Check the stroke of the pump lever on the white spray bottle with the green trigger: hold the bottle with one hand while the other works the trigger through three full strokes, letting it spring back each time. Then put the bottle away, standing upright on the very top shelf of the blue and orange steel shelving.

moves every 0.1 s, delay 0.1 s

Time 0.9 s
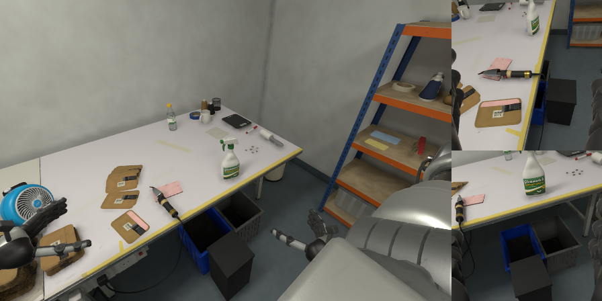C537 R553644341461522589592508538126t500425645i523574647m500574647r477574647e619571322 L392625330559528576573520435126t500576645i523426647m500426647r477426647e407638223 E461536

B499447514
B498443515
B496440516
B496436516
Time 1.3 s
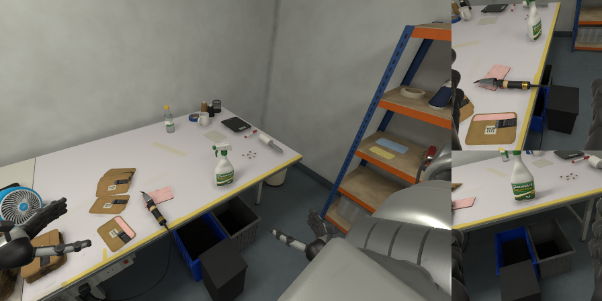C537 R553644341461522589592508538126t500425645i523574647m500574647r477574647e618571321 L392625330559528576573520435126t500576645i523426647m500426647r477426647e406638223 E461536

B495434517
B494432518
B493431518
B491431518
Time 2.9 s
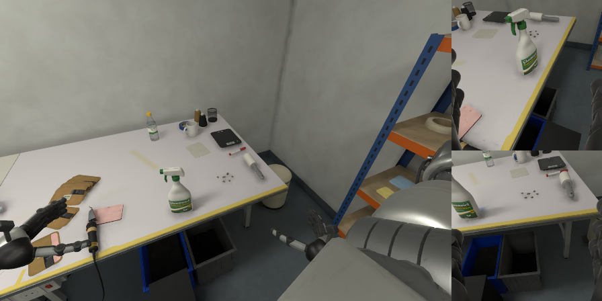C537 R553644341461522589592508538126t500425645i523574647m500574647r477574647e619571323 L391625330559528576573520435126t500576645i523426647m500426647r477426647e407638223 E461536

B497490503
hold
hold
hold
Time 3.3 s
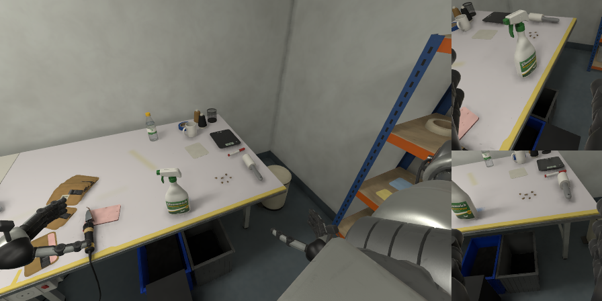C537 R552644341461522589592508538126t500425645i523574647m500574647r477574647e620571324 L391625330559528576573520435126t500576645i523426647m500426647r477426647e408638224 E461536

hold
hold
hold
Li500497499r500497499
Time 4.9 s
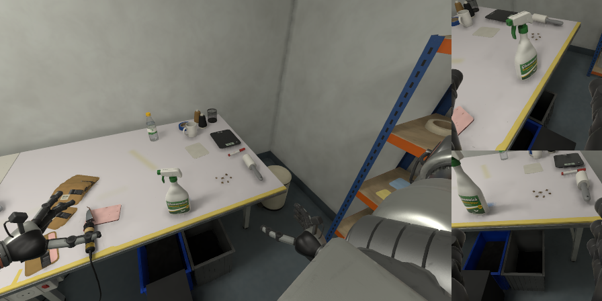C537 R543647348450524583586505551126t500427646i523572647m500572647r477572647e619569326 L396625336556529578578514439126t500573646i523398629m500429647r477398629e411639227 E461536

R462510528498484495500t500511503i500494502m500494502r500494502 L518500522495492495500t500493502i500506505m500511503r500506505
R462510528498484495500t500502499i500497499m500497499r500497499 L518499522495492494500t500499500i500501500m500501500r500501500
R462511528498483495500t500504501i500498500m500498500r500498500 L519500522494493494500t500495501i500499499m500507501r500499499
R462511529498483495500t500496498i500502499m500502499r500502499 L519501522495493495500t500502499i500494495m500496498r500494495
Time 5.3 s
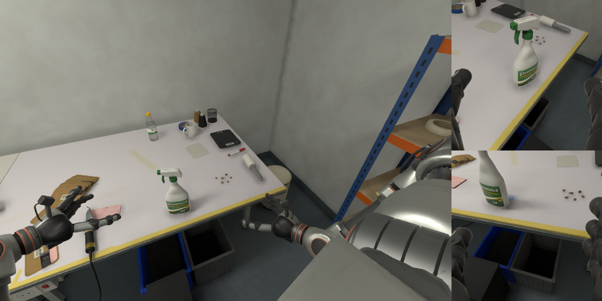C537 R525652361433530568572501570116t500433647i523567648m500567648r477567648e618571328 L405625346550531581585501447117t500570646i523403634m500435649r477403634e419638232 E461536

R462512529498484495500t500500498i500498499m500498499r500498499 L519501522495493495500t500495501i500497497m500506501r500497497
R462512528497483495500t500504501i500497501m500497501r500497501 L519502522495493495500t500502498i500496496m500495497r500496496e512497510
R463512527497484495500t500500499i500500499m500500499r500500499 L518502521495493495500t500498500i500498498m500502500r500498498e508497507
R470511523498488495500t500501500i500501500m500501500r500501500 L514502517496494496500t500502498m500495498e504498505
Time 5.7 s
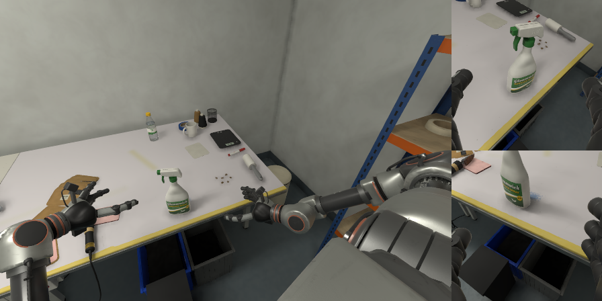C537 R508657373420536549552499586114t500434646i523566647m500566647r477566647e615580328 L413625356544534583590490457114t500568646i523399631m500436648r477399631e426637238 E461536

R477509518499491496500t500509501i500495501m500495501r500495501 L510503513497495497500t500501499i500499499r500499499e500499503
R480508516499491497500t500500499i500499500m500499500r500499500 L509502511497496497500e498499502
R480508516498491497500t500501498i500497499m500497499r500497499 L510502511497496497500t500500499m500500499e500497503
R479508517498492496500t500500499i500500499m500500499r500500499 L511503512497496497500e504497505
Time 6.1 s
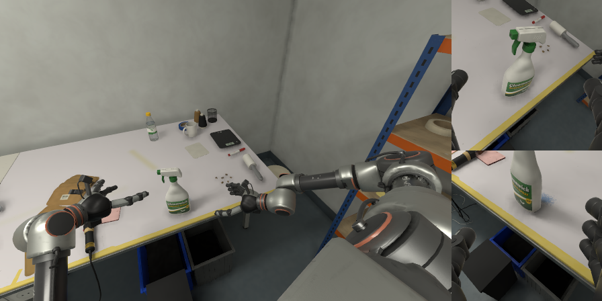C537 R497662382416540536538498592109t500437646i523564647m500564647r477564647e606585335 L418626362540536584592483464118t500569645i523398629m500433647r477398629e427636240 E461536

R477509518499491496500t500497499i500501499m500501499r500501499 L512503514497496497500e503497505
R475510518499490496500t500501500i500499500m500499500r500499500 L512504515497495496500t500498500m500502500e500497505
R472512520499489496500t500507501i500495501m500495501r500495501 L512504516496494496500t500499500m500501500e498495506
R468513523499488495500t500502500i500498500m500498500r500498500 L515505517495494496500t500499500m500501500e497494507
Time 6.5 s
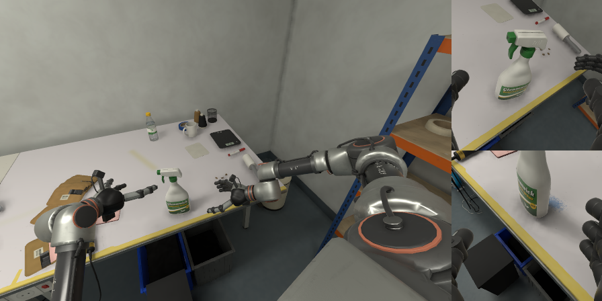C537 R486667389413544522524498597109t500436645i523563647m500563647r477563647e592582347 L423628368536539585593476472115t500567645i523398629m500435646r477398629e427634242 E461536

R465514526499487495500t500503500i500498500m500498500r500498500 L517506520495494495500t500499500e497493509
R464516528499486494500t500509501i500495501m500495501r500495501 L517506521495493494500m500501500e497491511
R467514525499487495500t500500499i500498500m500498500r500498500 L515505519496494495500t500499500e498491510
R474510519499490496500t500503500i500497500m500497500r500497500 L512504514497495497500e498492509
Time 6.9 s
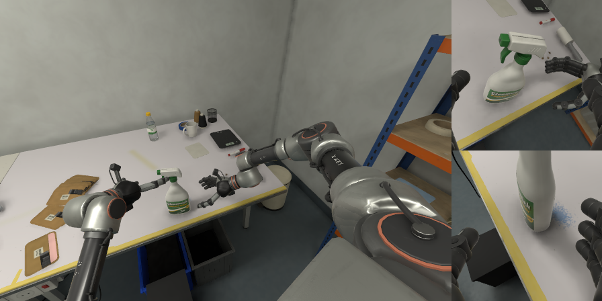C537 R471673400414550502502499600098t500443646i523558647m500558647r477558647e563579359 L431631377531543585593467483113t500566645i523398629m500436646r477398629e426631246 E461536

R485506510500495497500t500495499i500502499m500502499r500502499 L507502508498497498500e498495505
R495501504500499499500t500502500i500499500m500499500r500499500 L503500502e499498502
Rt500498500i500501500m500501500r500501500
hold
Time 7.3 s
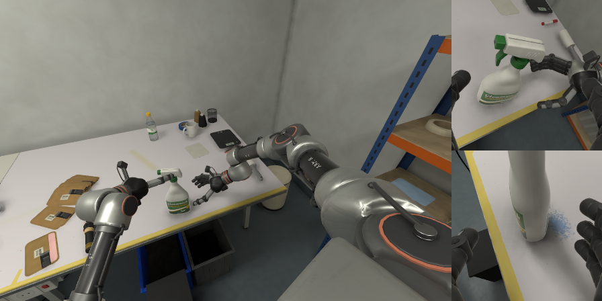C537 R466676405415553496495501600099t500442645i523558647m500558647r477558647e546582361 L434632380529544585592464487112t500566645i523398629m500436646r477398629e426628249 E461536

hold
hold
R499500500 L499500500
R499500499 L499500500
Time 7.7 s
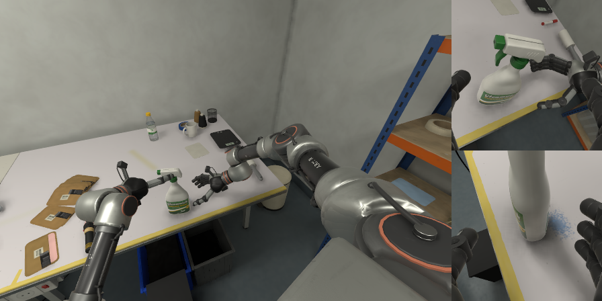C537 R466676405415553496495500600101t500440645i523558647m500558647r477558647e547582360 L434632380529544585592464487112t500566645i523398629m500436646r477398629e426628249 E461536

L499500500
hold
hold
R492505500500501500500t500502500i500498500m500498500r500498500e489504499
R484511500500502500500t500506500e478509497
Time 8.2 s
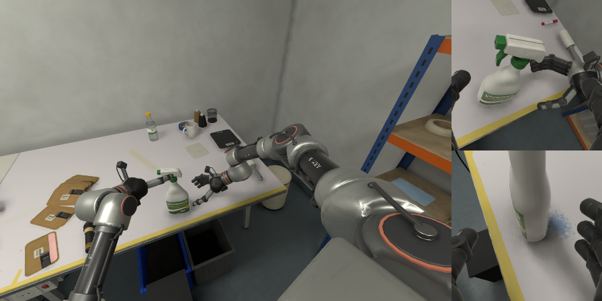C537 R466676404415553496495500600101t500440645i523558647m500558647r477558647e546582360 L433632380529544585592464487112t500566645i523398629m500436646r477398629e425628249 E461536

R476517500500503500500t500502500i500499500m500499500r500499500e470515494
R471521500500504500500t500503500i500496500m500496500r500496500e467520490
R469522501501505500500e467524487
R470522500501505500500t500502500i500496500m500496500r500496500
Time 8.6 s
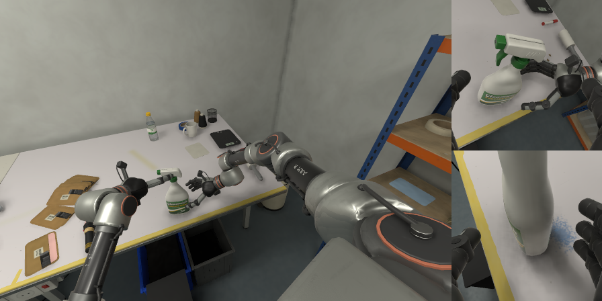C537 R456682405415553499499501600096t500443645i523556647m500556647r477556647e534588358 L433632380529544585592464487112t500566645i523398629m500436646r477398629e425628249 E461536

R475518500500505500500t500502500i500496500m500496500r500496500
R482513500t500502500i500496500m500496500r500496500
R490507501501502500500t500503500
Ri500500499m500500499r500500499
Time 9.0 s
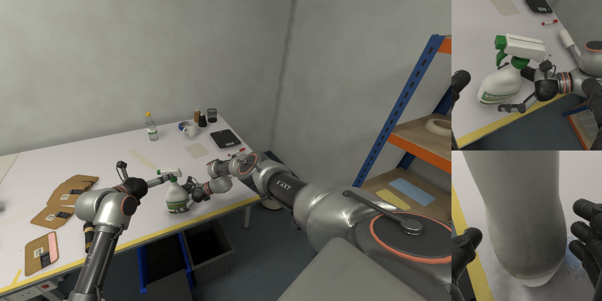C537 R445690405415553504505501600089t500445645i523551647m500551647r477551647e520599351 L433631380529544585592464487112t500566645i523398629m500436646r477398629e425628249 E461536

Rt500507500i500496500m500496500r500496500
Rt500501500i500499500m500499500r500499500
Rt500503500i500498500m500498500r500498500
Rt500499499i500501500m500501500r500501500
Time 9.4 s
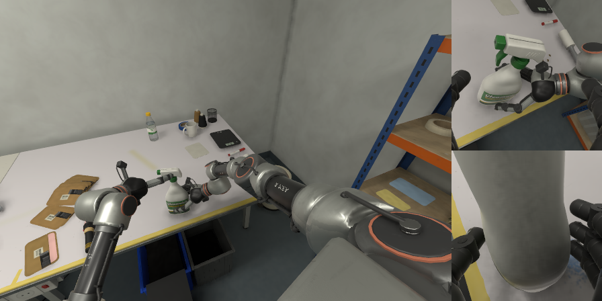C537 R444691405415553505506500600082t500449645i523549647m500549647r477549647e520600350 L433631380529544585592464487112t500566645i523398629m500436646r477398629e425628249 E461536

Rt500504499i500495500m500495500r500495500
hold
Rt500504500i500495500m500495500r500495500
Rt500503500i500495500m500495500r500495500
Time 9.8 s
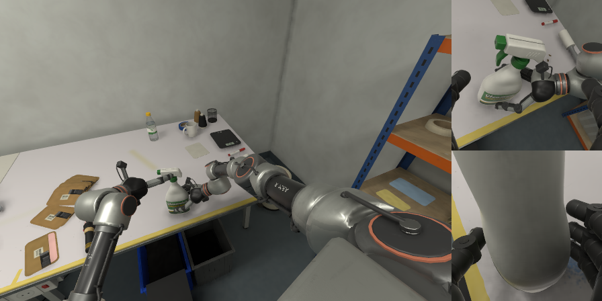C537 R444691405415553505506500600074t500452645i523544647m500544647r477544647e520600350 L433631380529544585592464487112t500566645i523398629m500436646r477398629e425628249 E461536

Rt500503500i500495500m500495500r500495500
Rt500503500i500495500m500495500r500495500
Rt500504500i500495500m500495500r500495500
Rt500505500i500495500m500495500r500495500
Rt500505500i500495500m500495500r500495500
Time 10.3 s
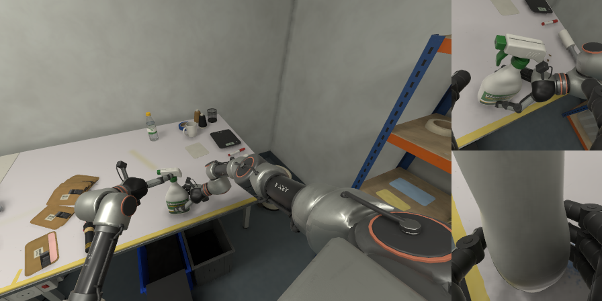C537 R444691405415553505506500600066t500455645i523539647m500539647r477539647e520600350 L433631380529544585592464487112t500566645i523398629m500436646r477398629e425628249 E461536

Rt500505500i500495500m500495500r500495500
Rt500505500i500495500m500495500r500499500
Rt500505500i500495500m500495500
Rt500500501i500495500m500499500r500501500
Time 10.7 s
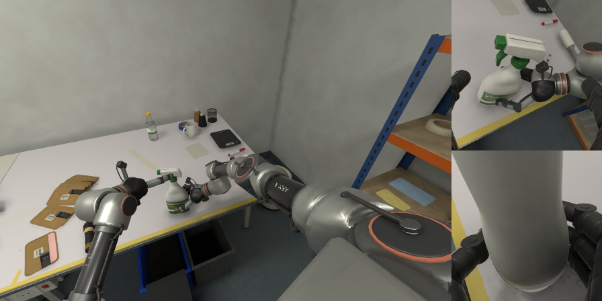C537 R444691405415553505506500600056t500460645i523533647m500533647r477535647e520600350 L433631380529544585592464487112t500566645i523398629m500436646r477398629e425628249 E461536

Rt500499500i500495500
Rt500506499i500497499m500496499r500497499
Rt500520496i500492498m500490498r500490498
Rt500531491i500486496m500484496r500484497
Rt500533490i500484496m500482496r500483497
Rt500533489i500482495m500480495r500481496
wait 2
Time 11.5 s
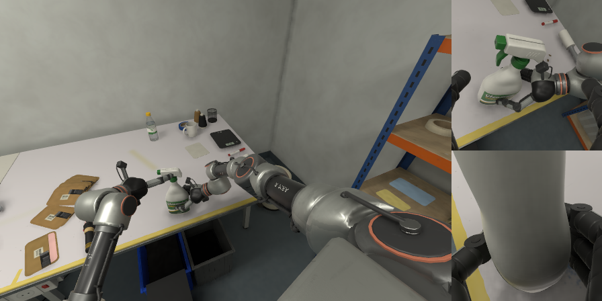C537 R444691405415553505506500600051t500464644i523530646m500532646r477534646e520600350 L433631380529544585592464487112t500566645i523398629m500436646r477398629e425628249 E461536

hold
hold
R501500500
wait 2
R501493500
R501486500500501500500 L500500501
R500483500500505501500 L502503505
R501485498500510500500 L505506511
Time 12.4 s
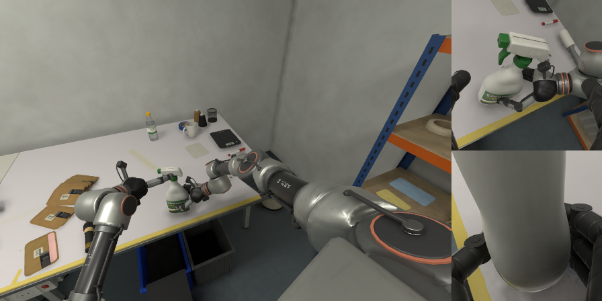C537 R444688405415553506507500600051t500464644i523530646m500532646r477534646e523596352 L433632380529545585592464487112t500566645i523398629m500436646r477398629e425628249 E461536

R501488497500513500500 L507509517e496487512
R500492498500514501500 L508511521e494483515
R500495498500512501500 L507513522e497482517
R501496498499509500500 L508513522m500501500e499480518
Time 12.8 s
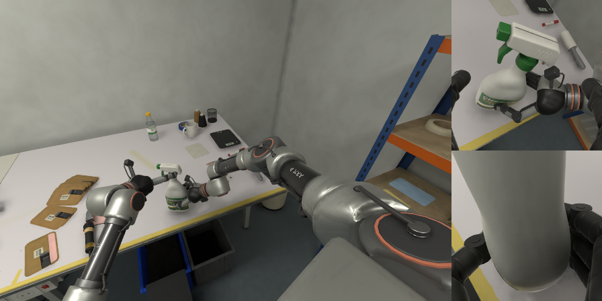C537 R444685405418553522526499597051t500464644i523530646m500532646r477534646e533590357 L436636388529545585592464487112t500566645i523398629m500436646r477398629e425623255 E461536

R501496499500505500500 L507511520t500499500e502480518
L507509518t500498500m500501500e504479518
L507509517t500496501i500501501m500506501r500501501e504477518
L506507516t500499500i500499500m500501500r500499500e504476518
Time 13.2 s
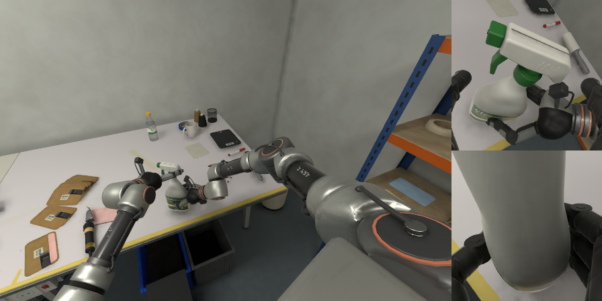C537 R444684404420553529534499594051t500464644i523530646m500532646r477534646e537590357 L439641398529544585592464487110t500565645i523398629m500437646r477398629e425614263 E461536

L502504509e498483511
Le491491503
Le488494500
Le489494501
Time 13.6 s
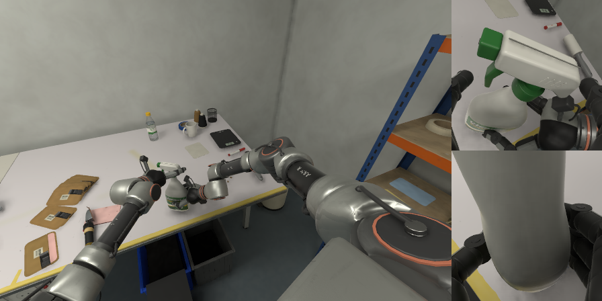C537 R444684404420553529534500594051t500464644i523530646m500532646r477534646e537590357 L440644402529544585592464487107t500564645i523398630m500439647r477398630e424606267 E461536

L502502501e494491504
R501498499 L504504506e504486509
L502503506e508487509
L501500502
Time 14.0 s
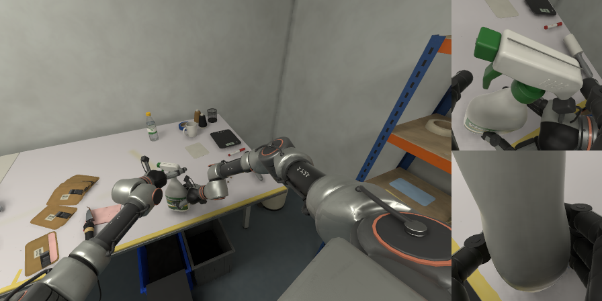C537 R444684404420553529534499594051t500464644i523530646m500532646r477534646e537590357 L441644404529544585592464487108t500564645i523399630m500438647r477399630e423602270 E461536

hold
hold
hold
hold
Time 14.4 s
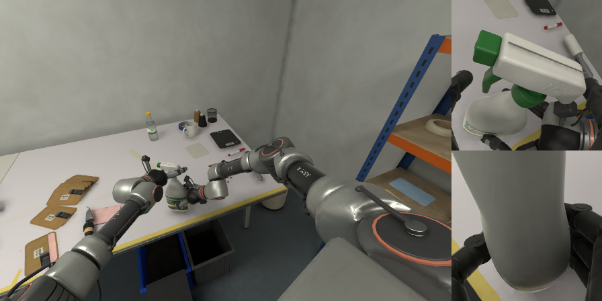C537 R444684404420553529534499594051t500464644i523530646m500532646r477534646e537590357 L441645404529544585592464487108t500564645i523399630m500438647r477399630e424600271 E461536

hold
L502499499
hold
hold
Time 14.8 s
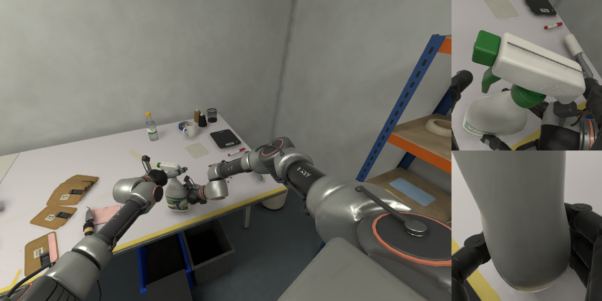C537 R444684404420553529534500594051t500464644i523530646m500532646r477534646e537590357 L441645404529545585592464487108t500564645i523399630m500438647r477399630e424600271 E461536

L501499499
hold
Lt500498500m500502500
Lt500497501i500499499m500507501r500499499
L501499499t500499500m500502500
L502499499t500498501m500505501
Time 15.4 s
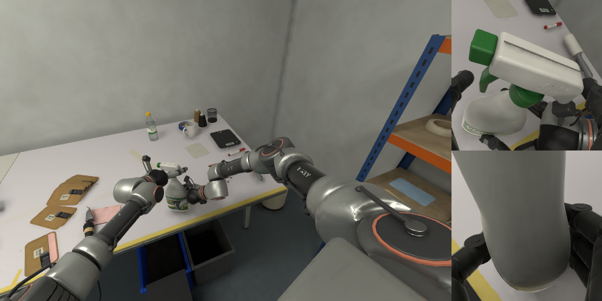C537 R444684404420553529534500594051t500464644i523530646m500532646r477534646e537590357 L442645404529545585592464487104t500562645i523399631m500441647r477399631e424601271 E461536

Lt500489501i500501500m500516501r500501500
Lt500499500i500498498m500501500r500498498
Lt500494500i500499499m500509500r500499499
Lt500485500i500500499m500522498r500500499
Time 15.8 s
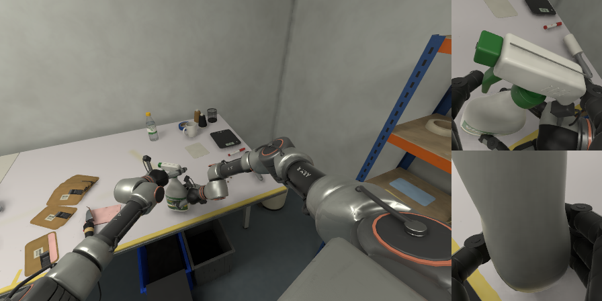C537 R444684404420553529534500594051t500464644i523529646m500532646r477534646e537590357 L442645404529545585592464487089t500557646i523402633m500450648r477402633e424601270 E461536

Lt500472499i500503502m500542493r500503502
Lt500468497i500505503m500546489r500505503
L500500499501500501500t500469497i500504503m500544487r500504503
Lt500461491i500502501m500543483r500502501
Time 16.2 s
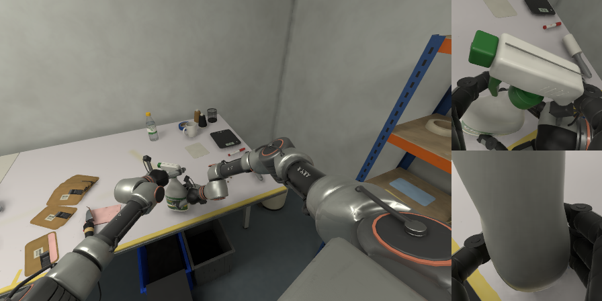C537 R444684404420553529534499594051t500463644i523529646m500532646r477534646e537591357 L443645404530544585592463487069t500550646i523408638m500463647r477408638e424601271 E461536

Lt500460490m500544482
L498499499500500501500t500462491i500499499m500545482r500499499
Lt500465492m500547481
hold
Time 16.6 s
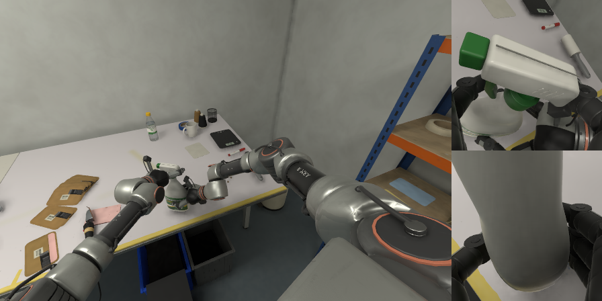C537 R444684404420553529533499594051t500463644i523529646m500532646r477534646e537591357 L443645404530544585592463486067t500545645i523414642m500460647r477414642e424601270 E461536

Lt500474496i500497498m500538489r500497498
Lt500491499i500499499m500514498r500499499
Lt500501500i500499500m500499500r500499500
Lt500501500m500499500
Lt500501500m500501500
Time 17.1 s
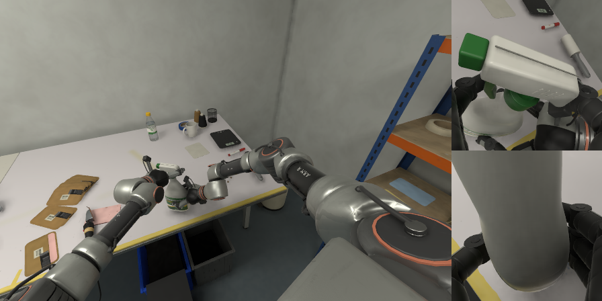C537 R444684404420553529533499594051t500463644i523529646m500532646r477534646e537591357 L443644404530544585592464486073t500547644i523417644m500456647r477417644e424601270 E461536

Lm500504500
L501500499t500502500i500495497m500501500r500495497
Lt500508501i500489492m500495500r500489492
Lt500511500i500488491m500492499r500488491
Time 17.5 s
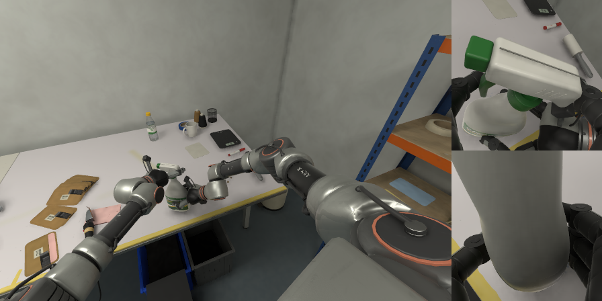C537 R444684404420553529534499594051t500463644i523529646m500532646r477534646e537591357 L442645404529544585593465486083t500551644i523414642m500450647r477414642e424601270 E461536

Lt500511500m500492499
Lt500504500i500494495m500496500r500494495
Lt500499500m500499500
Lt500497500i500497498m500502500r500497498
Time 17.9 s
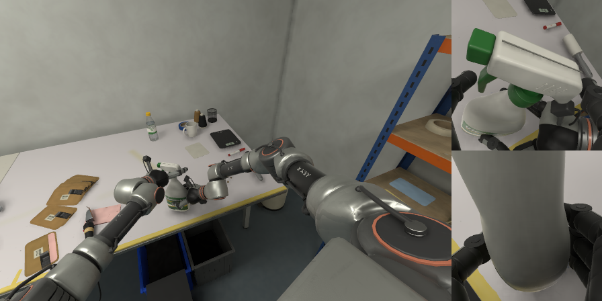C537 R444684404420553529534499594051t500463644i523529646m500532646r477534646e537590357 L442645404529544585592464487102t500561645i523406636m500442646r477406636e424601270 E461536

Li500496497r500496497
Lt500496500i500492493m500503500r500492493
Lt500491500m500508500
Lt500489500m500513500
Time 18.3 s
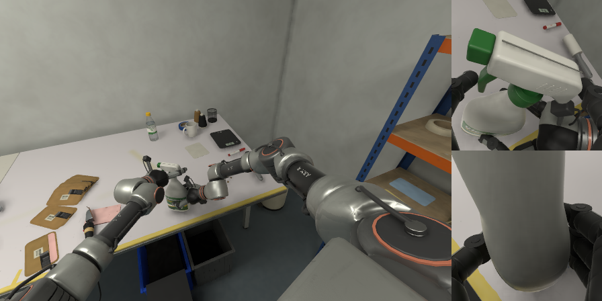C537 R444684404420553529534500594051t500463644i523529646m500532646r477534646e537590357 L442645404529544585592464487095t500557645i523402633m500445646r477402633e424601270 E461536

Lt500491500m500513500
Lt500499501m500509501
Lt500486501i500499499m500528498r500499499
Lt500472498i500502502m500546490r500502502
Lt500466496i500505504m500549487r500505504
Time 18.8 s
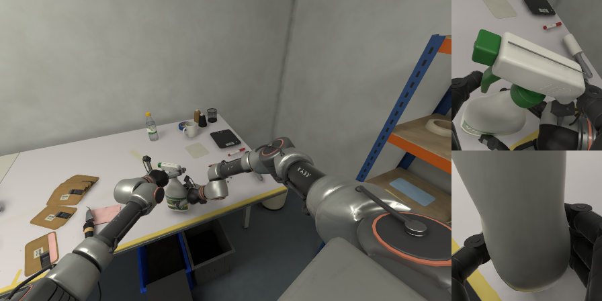C537 R444684404420553529534500594051t500463644i523529646m500532646r477534646e537591357 L442645404529544585592464487083t500553645i523401633m500452647r477401633e424601270 E461536

Lt500464494i500506504m500546484r500506504
Lt500461491i500506504m500544483r500506504
Li500506504r500506504
Lt500464492i500507504m500545483r500507504
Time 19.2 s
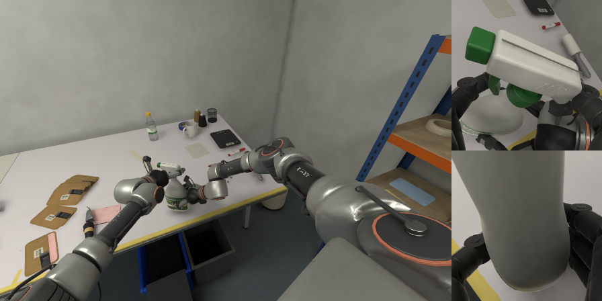C537 R444684404420553529534499594051t500463644i523529646m500532646r477534646e537591357 L443645404530544585592463487068t500548645i523408638m500461647r477408638e424601270 E461536

Li500507504m500547483r500507504
Lt500474496i500503502m500537489r500503502
Lt500491500i500498499m500513499r500498499
Lt500501500i500496497m500499500r500496497
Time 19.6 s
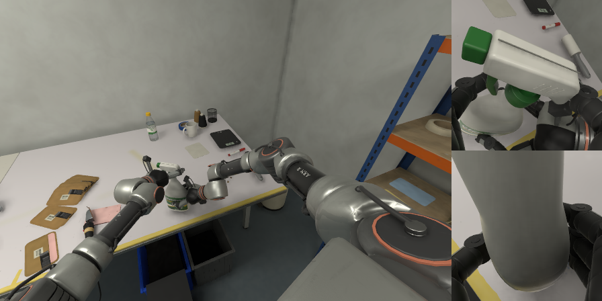C537 R444684404420553529534499594051t500463644i523529646m500532646r477534646e537591357 L443645404530544585592463487068t500546644i523415642m500460647r477415642e424601270 E461536

Lt500501500
Lt500501500m500502500
Lt500500501m500504500
Lt500503500i500497499m500501500r500497499
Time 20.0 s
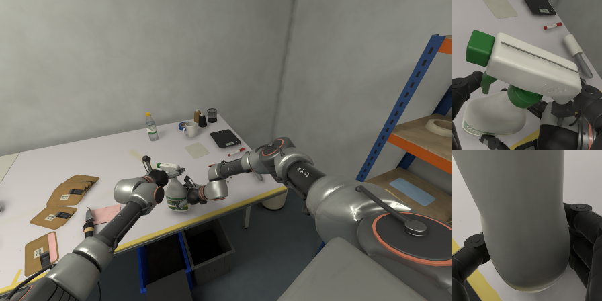C537 R444684404420553529534499594051t500463644i523529646m500532646r477534646e537591357 L442645404529544585593465487082t500551644i523412639m500451646r477412639e424601270 E461536

Lt500508500i500493496m500494500r500493496
Lt500510500i500490493m500492500r500490493
Lt500509500i500491493m500492500r500491493
Lt500502500m500497500
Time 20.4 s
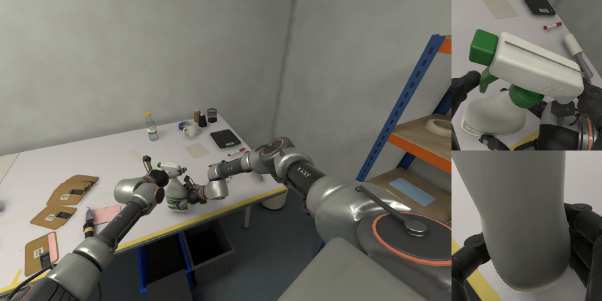C537 R444684404420553529534500594051t500463644i523529646m500532646r477534646e537590357 L442645404529544585593465487094t500558645i523405635m500446647r477405635e424601270 E461536

Lt500498500i500496497r500496497
Lm500502500
hold
Lt500497500i500498498m500503500r500498498
Lt500491500m500508500
Lt500489500m500513500
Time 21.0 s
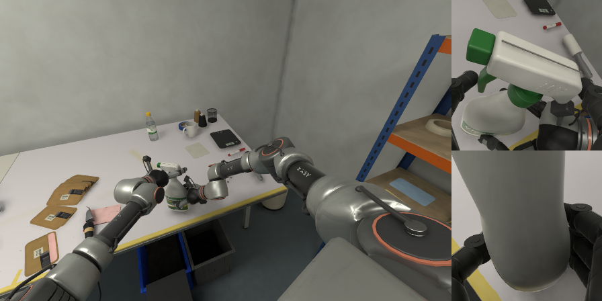C537 R444684404420553529534499594051t500463644i523529646m500532646r477534646e537590357 L442645404529544585592464487095t500557645i523399631m500445646r477399631e424601270 E461536

Lt500491500m500513500
Lt500499501i500498498m500508501r500498498
Lt500486501i500501500m500528498r500501500
Lt500472498i500504503m500546490r500504503
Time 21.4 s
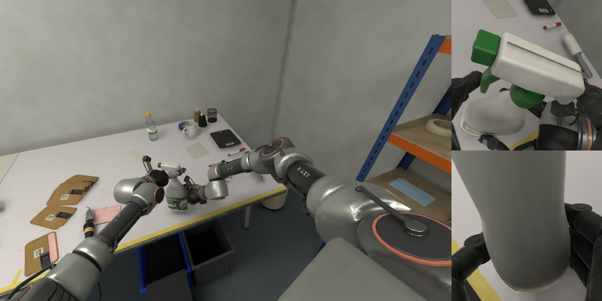C537 R444684404420553529534499594051t500463644i523529646m500532646r477534646e537591357 L442645404529544585592464487085t500553645i523400631m500450647r477400631e424601270 E461536

Lt500466496i500506504m500550487r500506504
Lt500464494i500505504m500546484r500505504
Lt500461491i500503502m500544483r500503502
hold
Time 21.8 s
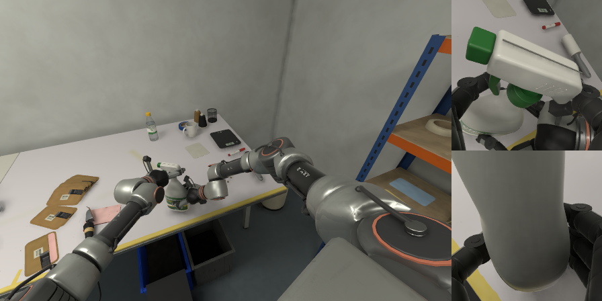C537 R444684404420553529534499594051t500463644i523529646m500532646r477534646e537591357 L443645404530544585592463487069t500548645i523410639m500462647r477410639e424601270 E461536

Lt500464492i500501500m500545483r500501500
Li500503502m500547483r500503502
Lt500474496m500537489
Lt500491500i500500501m500513499r500500501
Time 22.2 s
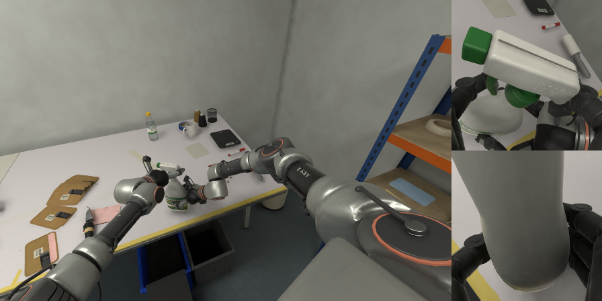C537 R444684404420553529534499594051t500463644i523529646m500532646r477534646e537591357 L443645404530544585592463487068t500546644i523412640m500460647r477412640e424601270 E461536

Lt500501500i500498499m500499500r500498499
Lt500501500
Lt500501500m500502500
Lt500500501i500499499m500504500r500499499
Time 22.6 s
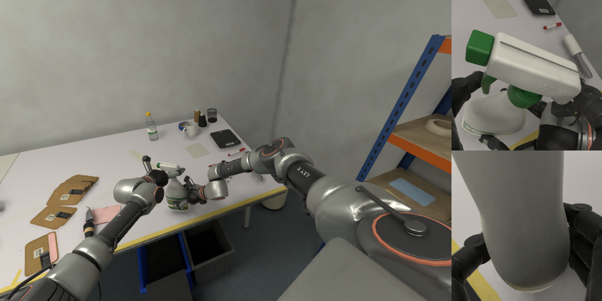C537 R444684404420553529534499594051t500463644i523529646m500532646r477534646e537591357 L442645404529544585592464487081t500550644i523411640m500451646r477411640e424601270 E461536

Lt500503500i500497498m500501500r500497498
Lt500508500i500492494m500494500r500492494
Lt500513500i500492494m500490500r500492494
Li500495496m500490500r500495496
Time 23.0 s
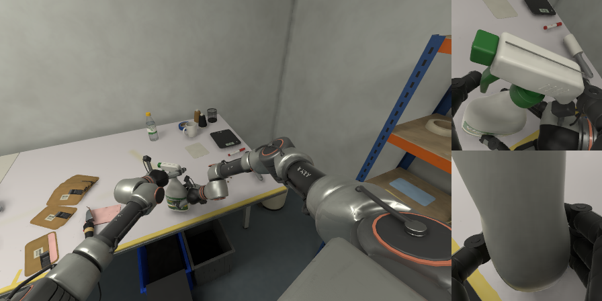C537 R444684404420553529534500594051t500463644i523529646m500532646r477534646e537590357 L442645404529544585593465487091t500556645i523407637m500447647r477407637e424601270 E461536

Lt500503500i500496497m500496500r500496497
Lt500498500i500496496r500496496
L500499498
L498496492i500496497r500496497
